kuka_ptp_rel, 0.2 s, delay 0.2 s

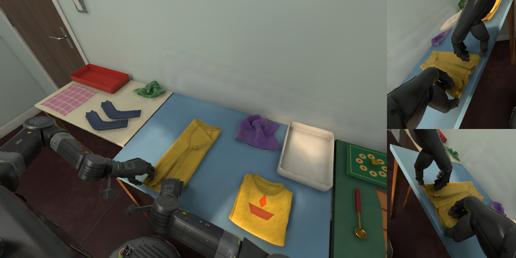R joints 71 47 -92 140 24 -71 68, 350 -67 27, 10 5 -99, 84 53 11, 31, tips 15 24 124, 21 70 126, 4 70 126, -13 71 122, -28 72 110. L joints 72 46 -94 140 24 -71 70, 350 63 26, 9 -6 -99, -84 53 -11, 31, tips 15 -24 125, 21 -70 126, 4 -70 125, -12 -70 122, -27 -72 110. Torso joints 240. Base. Camera 170 -321 725, 55 37 -74, 51 -86 -5

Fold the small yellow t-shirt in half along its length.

R: PTP_REL {A1 -0.34, A2 -0.13, A3 -0.14, A4 -0.31, A5 -0.44, A6 0.19, A7 0.00}
R: GRIP(30.9)
L: PTP_REL {A1 -0.30, A2 0.02, A3 -0.13, A4 -0.31, A5 -0.37, A6 0.32, A7 -0.07}
L: GRIP(31.1)
